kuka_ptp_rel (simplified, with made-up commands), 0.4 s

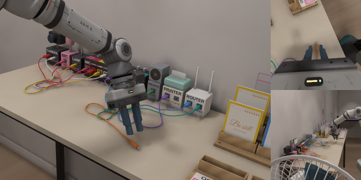R joints 41 14 109 -33 59 103, 350 -389 55, -27 -38 -88, -81 59 -1, 25. Torso joints 271. Camera -368 -555 508, 89 21 -41, 27 -96 8

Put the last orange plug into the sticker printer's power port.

PTP_REL {A1 0.14, A2 0.11, A3 0.11, A4 0.04, A5 -0.17, A6 0.13}
